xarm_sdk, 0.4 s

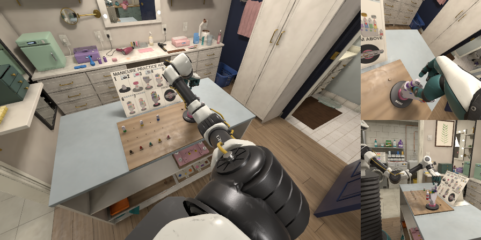R 470 -607 220, 0 0 -100, 16 -99 0, 17, tips 15 25 124, 15 69 125, 6 43 72, -10 41 64, -22 39 57. Base. Head -48 46. Camera 56 -66 677, 45 -51 -73, -74 -67 1
arm.set_servo_cartesian([470.3, -607.3, 220.5, 179.8, -0.2, 9.1])
arm.set_gripper_position(146)
arm.move_thumb(14.9, 24.8, 123.9)
arm.move_index(15.1, 69.3, 125.1)
arm.move_middle(6.4, 43.4, 71.8)
arm.move_ring(-10.2, 41.1, 64.1)
arm.move_little(-21.8, 39.5, 57.1)
base.move(0.0, 0.0, 0.0)
head.move(-47.9, 45.8)

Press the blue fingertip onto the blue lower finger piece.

arm.set_servo_cartesian([500.8, -557.5, 226.5, 179.8, -0.2, 29.7])
arm.set_gripper_position(145)
arm.move_thumb(15.0, 24.4, 123.8)
arm.move_index(14.5, 68.9, 125.2)
arm.move_middle(6.3, 43.3, 74.5)
arm.move_ring(-10.2, 40.2, 65.7)
arm.move_little(-20.8, 39.5, 59.1)
base.move(0.1, 0.1, 0.0)
head.move(-47.7, 45.8)
